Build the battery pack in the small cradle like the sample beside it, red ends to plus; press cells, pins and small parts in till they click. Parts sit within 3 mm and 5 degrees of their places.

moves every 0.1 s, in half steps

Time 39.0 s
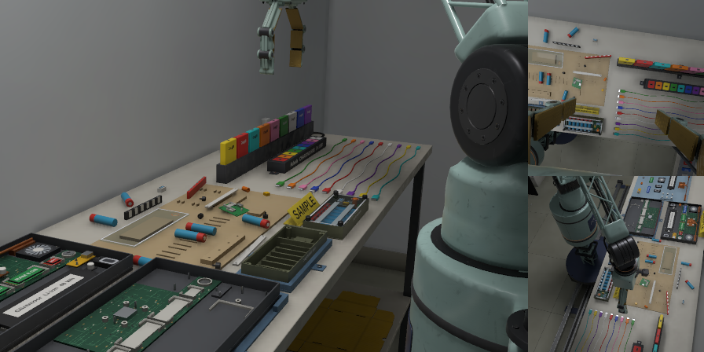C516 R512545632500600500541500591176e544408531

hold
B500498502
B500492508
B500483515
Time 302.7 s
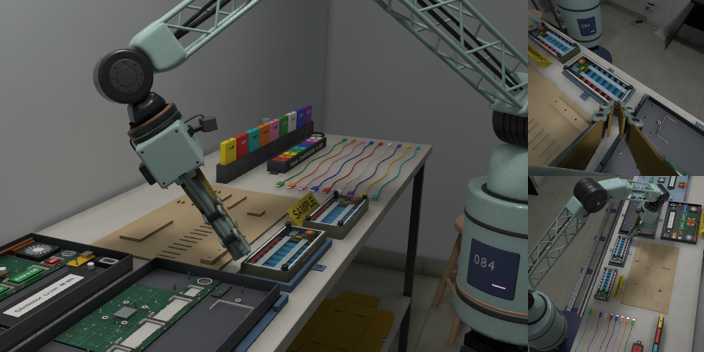C516 R488605499553585506510500401010e536475539

R500506500
R500506503
R499504501
hold
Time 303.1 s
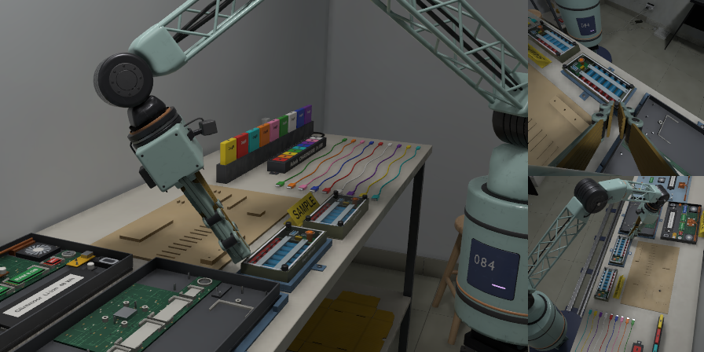C516 R488606499553585506510500400010e535476539

R500502500
hold
hold
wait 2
R501506499
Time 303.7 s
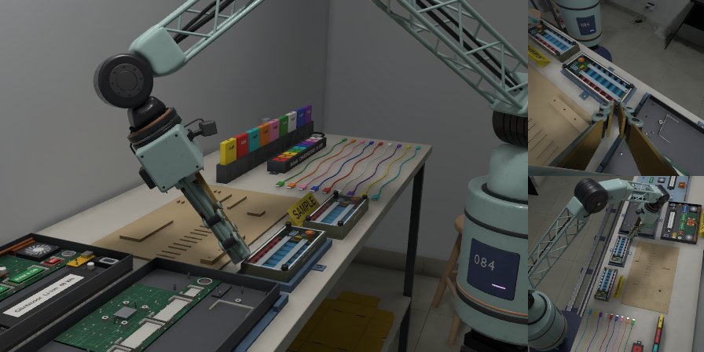C516 R488606499553585506510500400010e535476539

R503510497501500501500
R503512497
R501510499
R500510500
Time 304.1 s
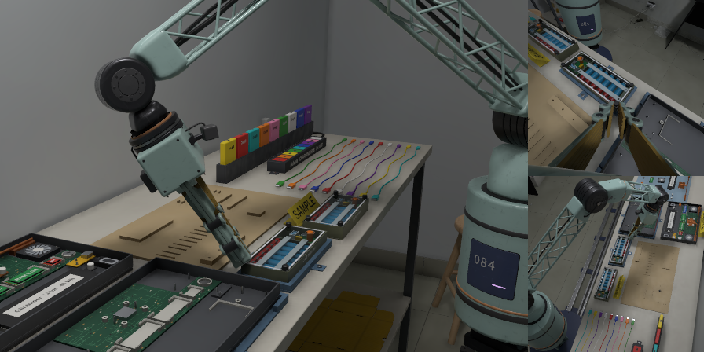C516 R488608499553585506510501401010e535477538

R500508500499500501500
hold
hold
R501512499
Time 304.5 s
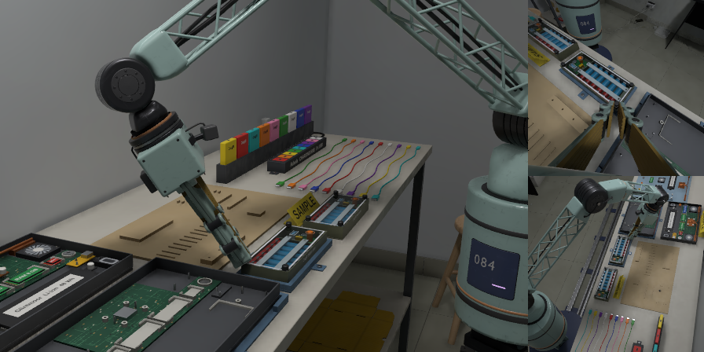C516 R488608499553585506510501401010e535476539

R503516500
R503520500
R503522500
hold
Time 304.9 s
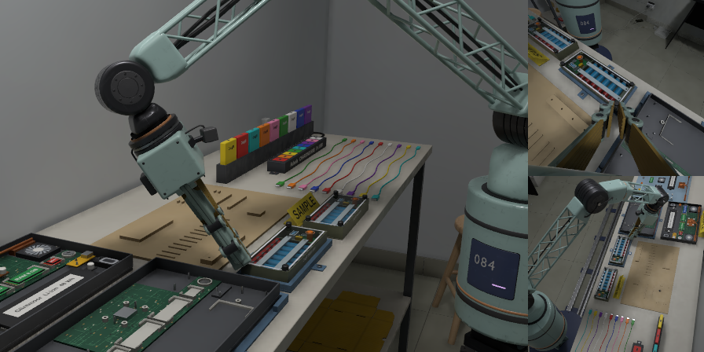C516 R488609499553585506510501401010e535477538

hold
hold
R500510500
R500502500500500503510
R500502500500500503506
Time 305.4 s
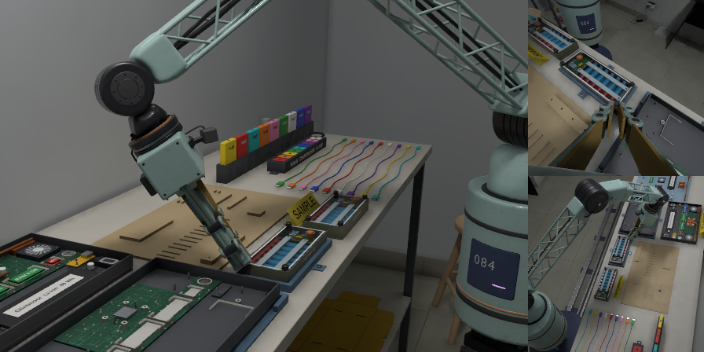C516 R488609499553585506510501401010e535477538

hold
R500502500500500500500
hold
hold
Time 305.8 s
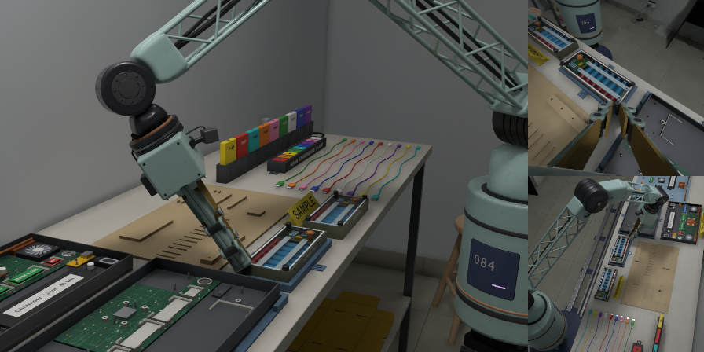C516 R488609499552585506510501401017e535477538

hold
hold
R499480501500502500500
R497464508503508503500
R493466538513530507500
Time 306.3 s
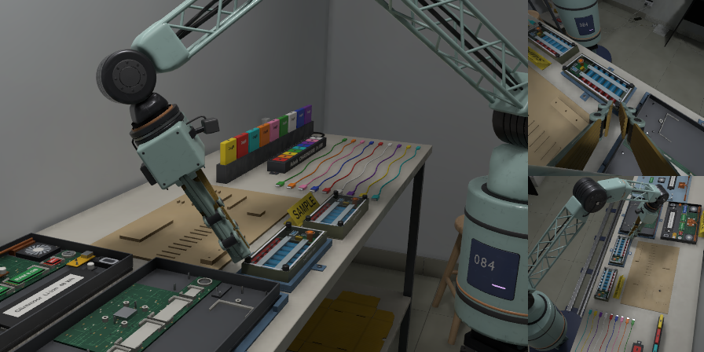C516 R488605500551586505505503400017e536474540

R485480568525554511500
R481494583530566513500
R481498583531570514500
R480502585531572514500
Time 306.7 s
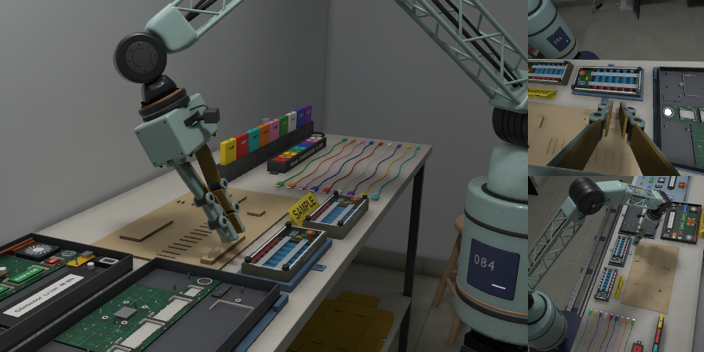C516 R484603519544590500454523414017e539464552

R483502585531570514500
R481502583528568514500
R483502582527570513500
R483502585527572513500
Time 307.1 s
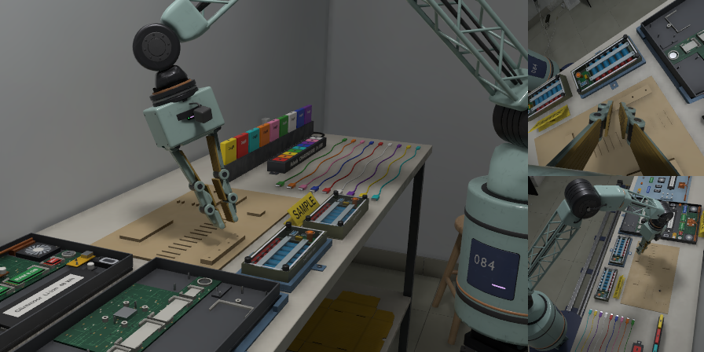C516 R480604537535594497415530457017e542456564

R481504586527572513500
R480502585524572513500
R481502583523572511500
R483502585523574511500
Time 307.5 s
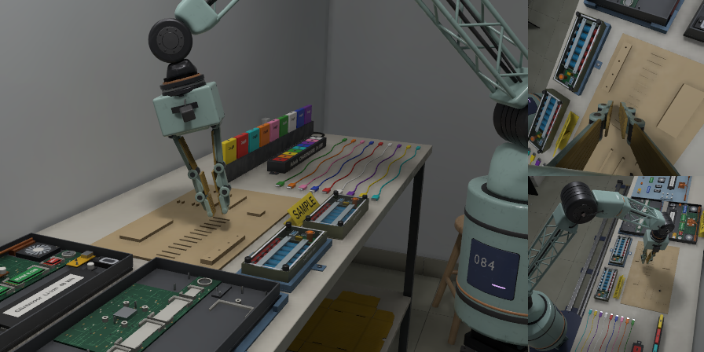C516 R476605556525597496405526515017e545450576

R483504585520574511500
R481504583517574511500
R481502583517574511500
R483502582517574511500
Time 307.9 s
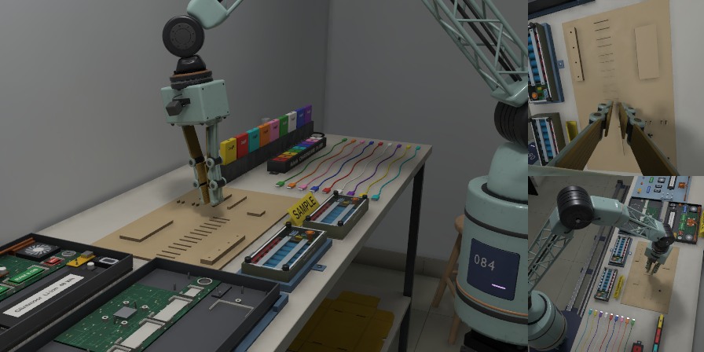C516 R472606575515599496428514568017e548446586

R483504585514574511500
R481504583511574511500
R483502579511572511500
R487502566510560510500
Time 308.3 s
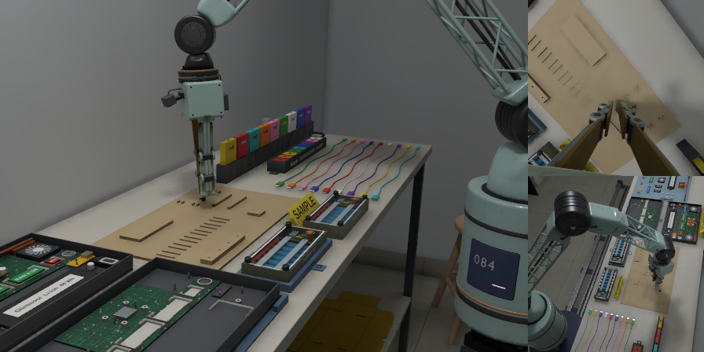C516 R468606593505600497475504597017e551443596

R488502554507548507500
R490504541506536506500
R493504530506526506500
R497504520504518504500
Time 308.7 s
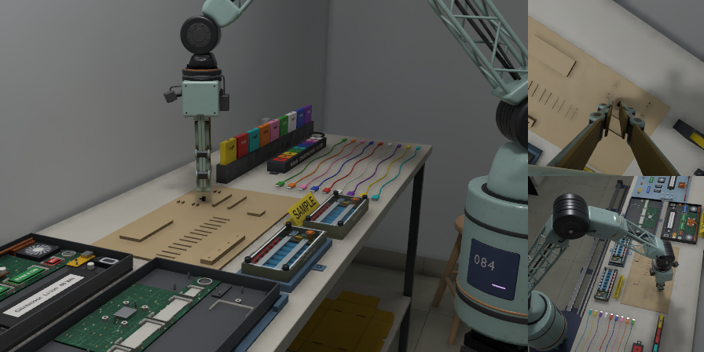C516 R466607601501600499501501600017e552442600

R497508511503510503500
R497510506503504500500
R500508503503502500500
R500508500
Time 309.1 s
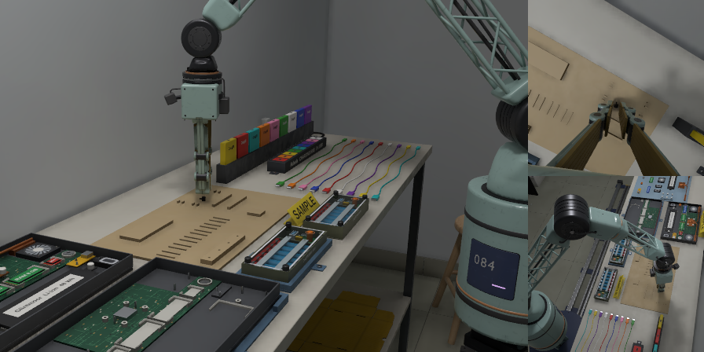C516 R466609602500600500505500600017e551443601

R500506500
R500504500
R500502500
R500502500
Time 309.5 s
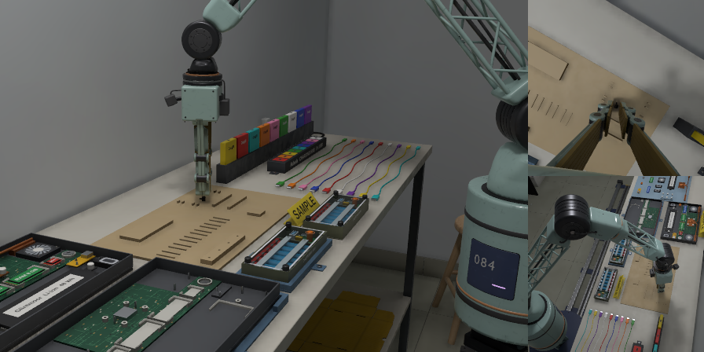C516 R466610602500600500505500600017e551443601

hold
hold
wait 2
R500510500500502500500
R500518500500504500500
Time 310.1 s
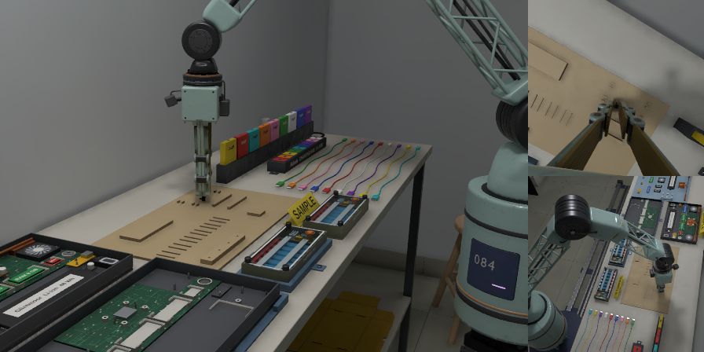C516 R466611602500600500505500600017e550443601

R500520500500504500500
R503516500
hold
R500502500
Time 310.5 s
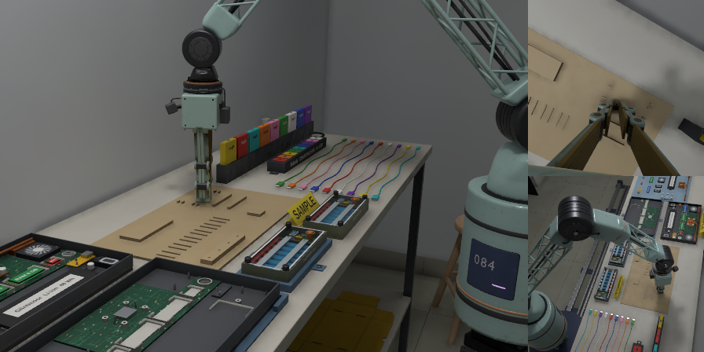C516 R466614602500600500507500600017e548445601

hold
R500500500500500500483
R500500500
hold
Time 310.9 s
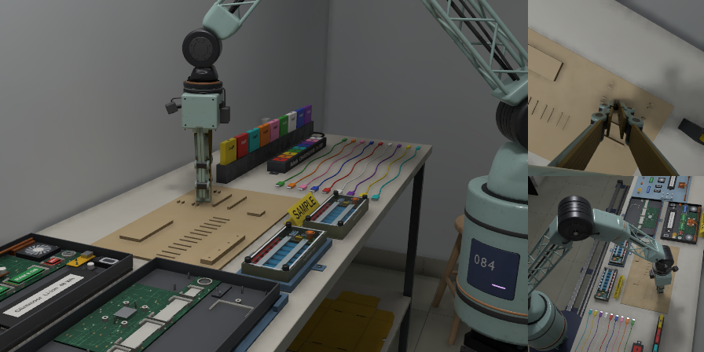C516 R466614602500600500507500600011e548445601

hold
hold
hold
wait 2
R500492500500516500500
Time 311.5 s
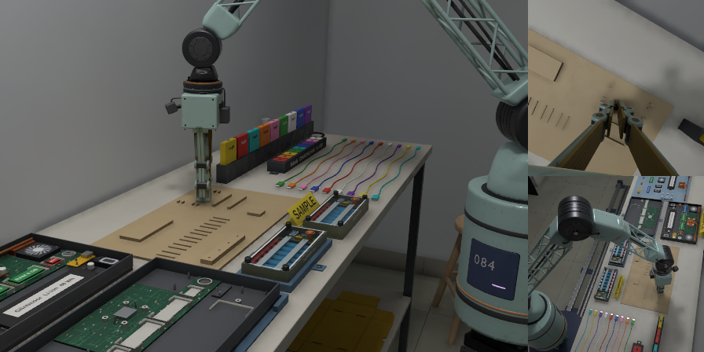C516 R466614602500600500509500600010e548445601

R500484500500536500500
R501486499500556500500
R501494499500570500500
R501498499500576500500
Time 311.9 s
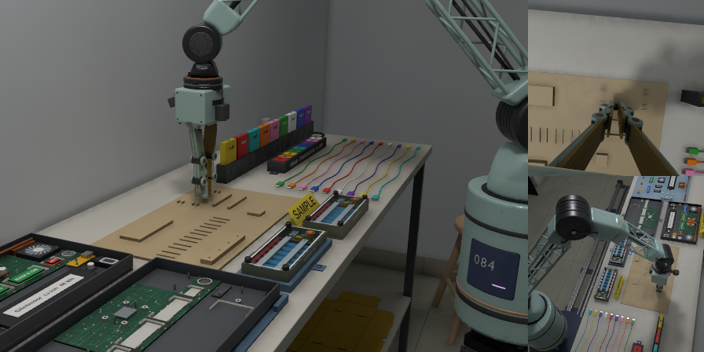C516 R466611602500600500553500585010e550444600

R501498499500576500500
R500502500500570500500
R500506500500558500500
R500512500499538499500
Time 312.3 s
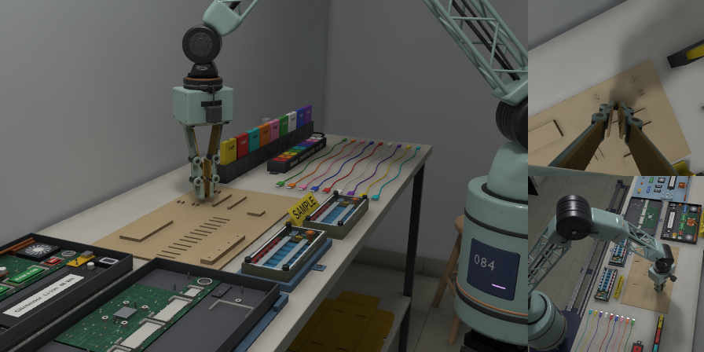C516 R466612602500600500587499550010e550444600

R501514499500518500500
R500510500
R500502500500502500510
R500500500500500500508
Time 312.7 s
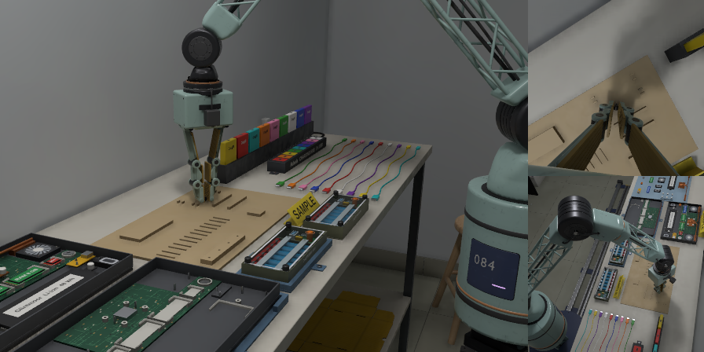C516 R466614602501600500589499546015e548445600

R500500500500500500500
hold
hold
hold
R499488499503488497500
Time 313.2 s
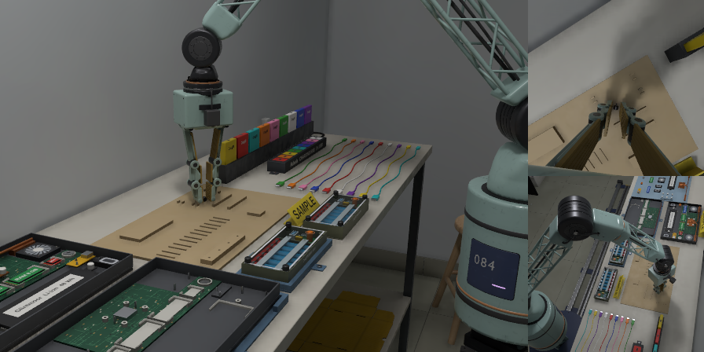C516 R466614602501600500589499546019e548445600

R499476499507472490500
R499480496513454485500
R496492496519438479500
R497498494521430476500
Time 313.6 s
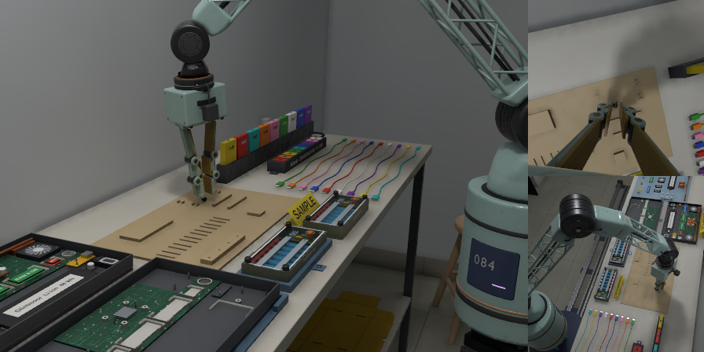C516 R466610601509599510568486572019e546447595

R497500494521430473500
R499498496523430472500
R497500494523430472500
R499498496523430472500
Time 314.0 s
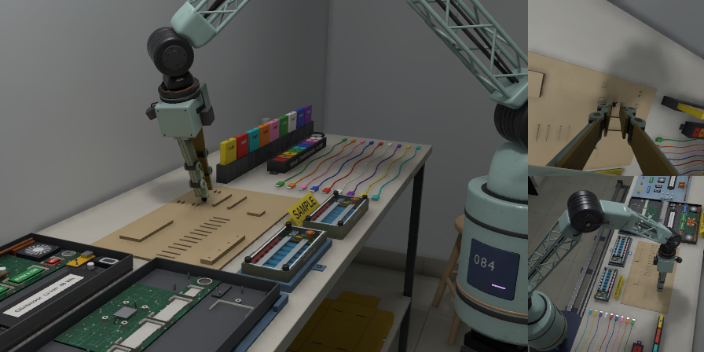C516 R466609601517593532518465592019e540454584

R500498494523430472500
R500498494524432470500
R501498496524432470500
R501502496526432469500
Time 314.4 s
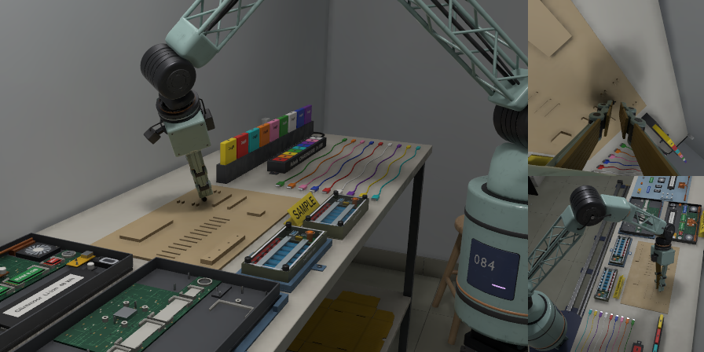C516 R466609600514583555462454580019e538458572

R503498494526434469500
R500500494527434468500
R503498497528434466500
R504500496528436466500
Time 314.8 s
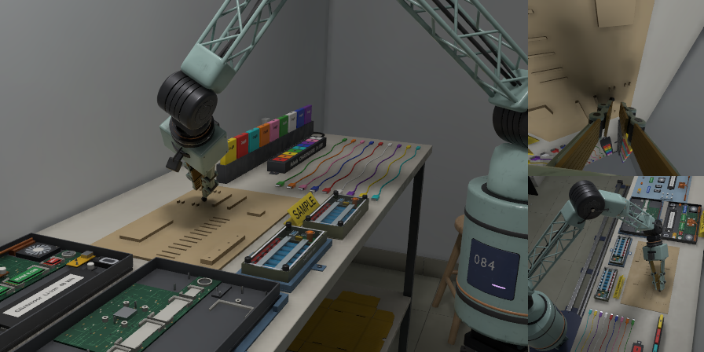C516 R466609599500568573419458540019e539461561

R506498497530438468500
R504500499531438469500
R506500500531440469500
R506500500527450473500
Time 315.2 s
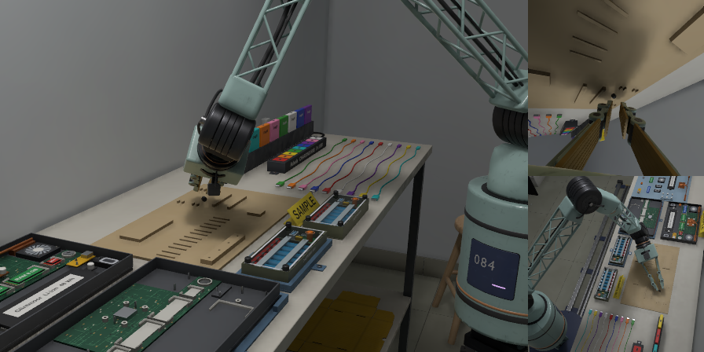C516 R467608599478553582403477489019e541462552

R504500499523460478500
R504500499517470483500
R503500500513478487500
R503500500509484492500
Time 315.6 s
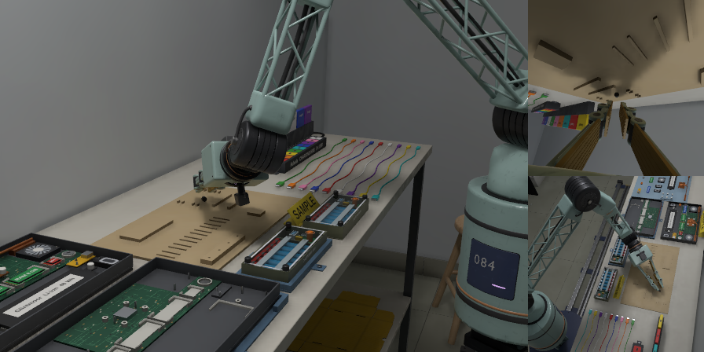C516 R468608599464546581408494462019e542462549

R501500499507488493500
R500500500506492494500
R500504500504494496500
hold
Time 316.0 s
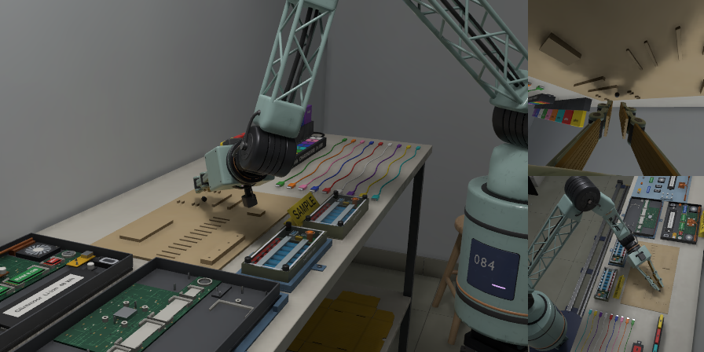C516 R468609599459544580411499455019e542462548

R500504500501498499500
R500504500
hold
R500500500
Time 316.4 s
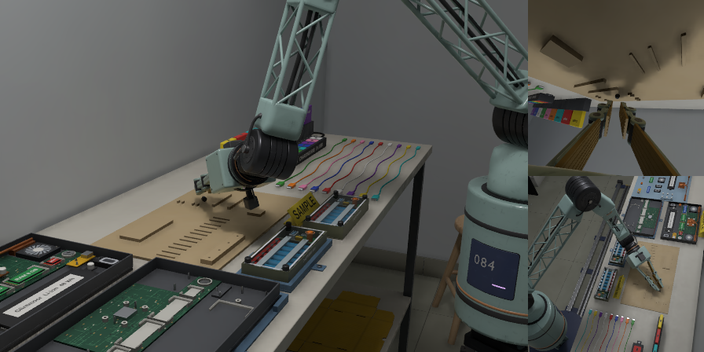C516 R468609599459543580411500454019e542463548

hold
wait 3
R500510503
R500520503
R499524501
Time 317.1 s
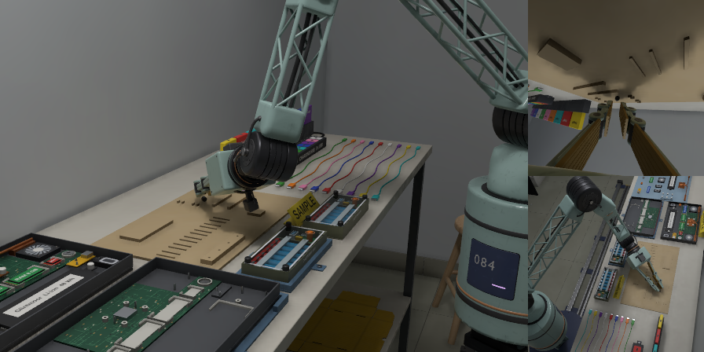C516 R468612599459544580411500454019e541464548

R500518500
R500512500
hold
hold
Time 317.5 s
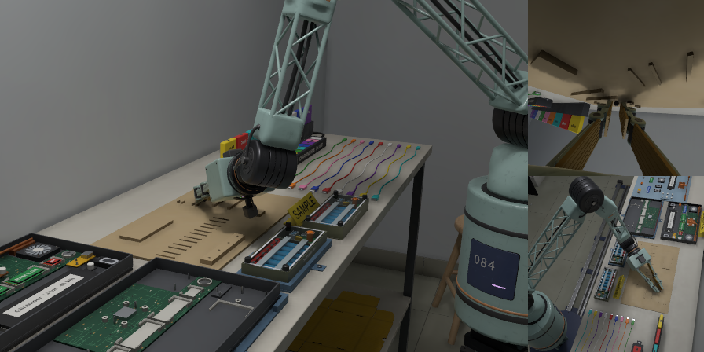C516 R468614599459543580411500455019e539467547

R500500500499500499481
hold
hold
hold
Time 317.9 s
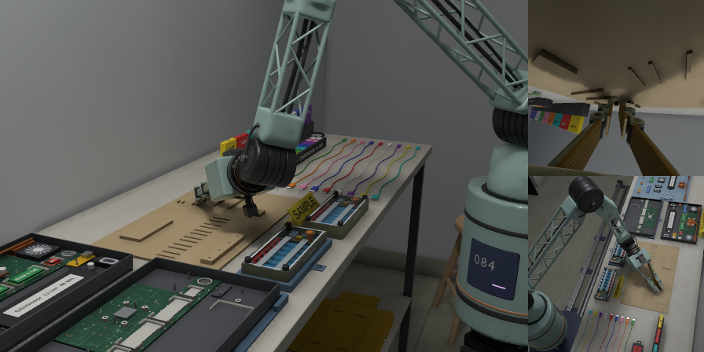C516 R468614599459544580411500454011e539466547

hold
hold
hold
hold
R506486494494502506500
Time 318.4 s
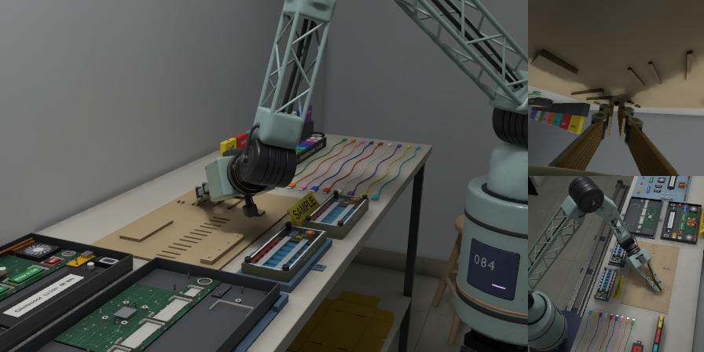C516 R468614599459544580411500454010e539466547

R516472485487506513500
R537474466473512527500
R551486452457520539500
R561492445452524542500
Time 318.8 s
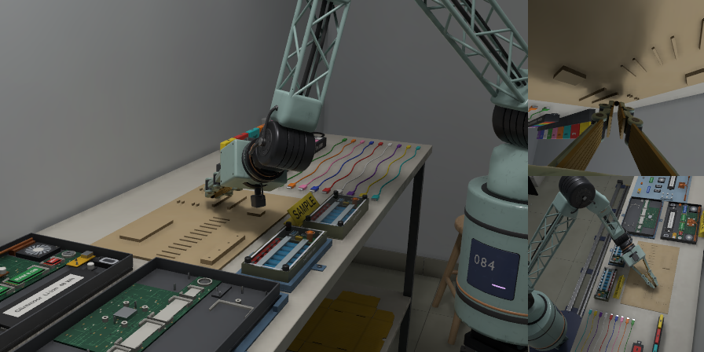C516 R475609592456550574410473465010e549456547

R561494445450526541500
R560494444450528538500
R560492444447530535500
R561492442446532534500
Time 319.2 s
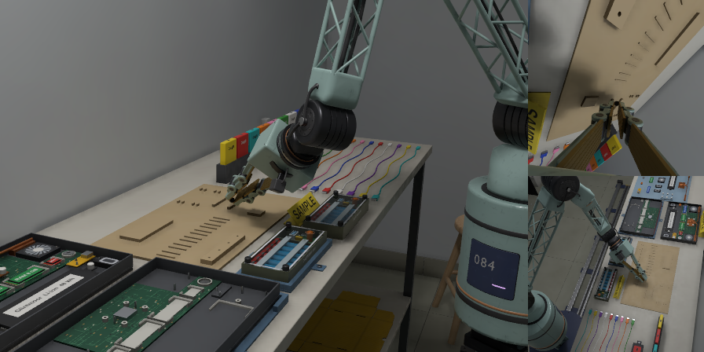C516 R489608580451561562421438499010e563444545

R561492442445534532500
R563494441443536528500
R564494442443538525500
R564494440443542522500
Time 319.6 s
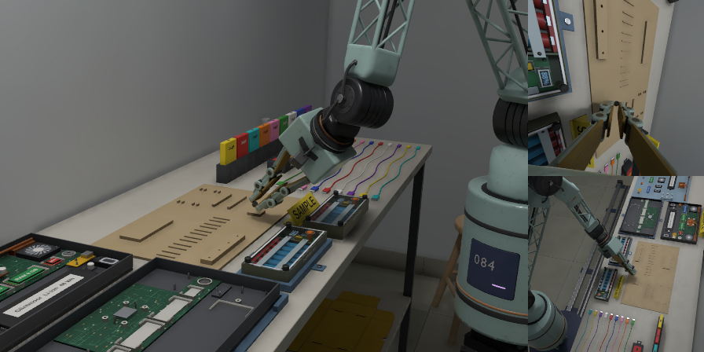C516 R503606567449571548445430545010e577434547

R563494438442542518500
R563494441442544515500
R564494440442546512500
R563494438445546510500
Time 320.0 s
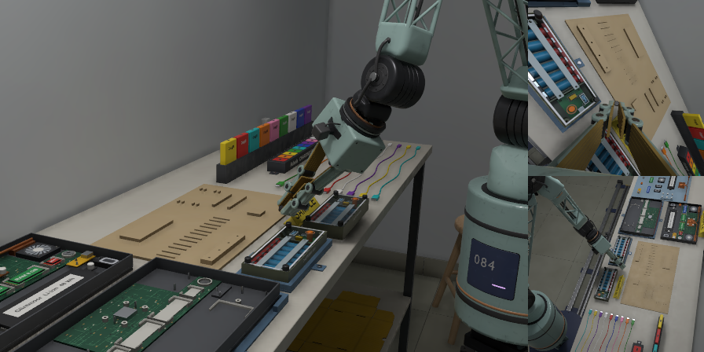C516 R517605553451581532477452585010e591425550

R561494442448546507500
R555494445452544503500
R546498455459536498500
R536498465466530497500
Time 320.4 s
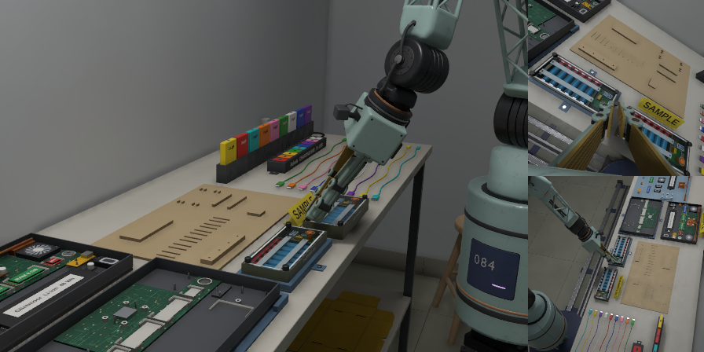C516 R529603541455587519509484598010e602420553

R526500475475522497500
R520500480482516498500
R511506486489510500500
R507510493493506499500
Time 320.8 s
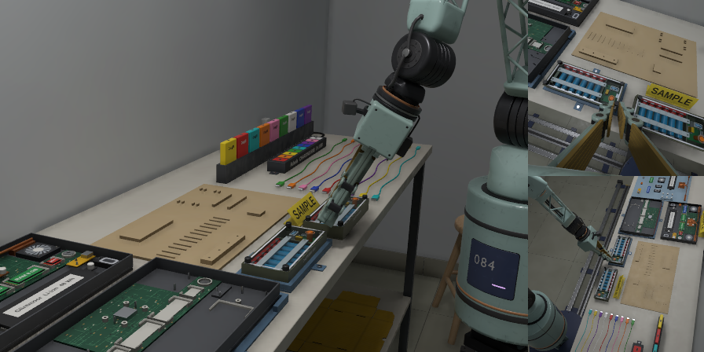C516 R534603537457589512522498597010e604418555

R504510496496504499500
R501506499
R500506500
R500506500
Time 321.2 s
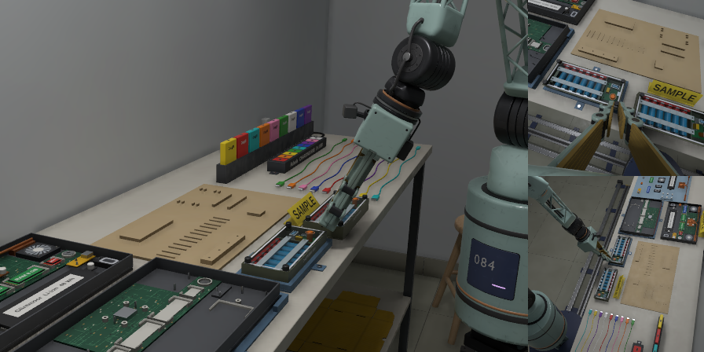C516 R534605536458590511524499597010e603419554

hold
R500502500
hold
hold
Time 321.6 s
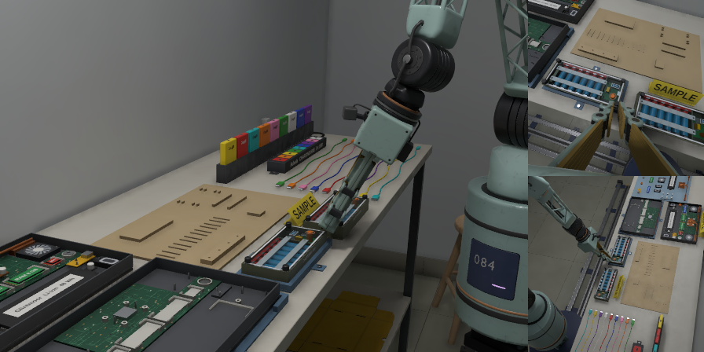C516 R534606536458590511524499597010e603419554

hold
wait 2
R499506499
R497512497
R497514497
